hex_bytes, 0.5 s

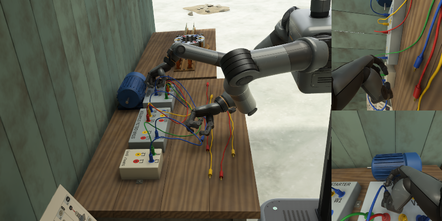R -122 727 1606, -11 76 -64, -93 14 33, 4, tips 17 32 107, 25 61 109, 6 44 75, -13 40 67. L 41 740 1186, -39 65 -65, 92 21 -34, 10, tips 17 -28 107, 26 -65 109, 6 -44 75, -13 -40 66. Base. Camera 814, -5 47 88, 100 10 0

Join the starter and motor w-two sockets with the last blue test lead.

800800800800800800F4E8008008008008008008008008008008008008C583D8AF8167E681AE63800800800800800800800800800800800800800800800
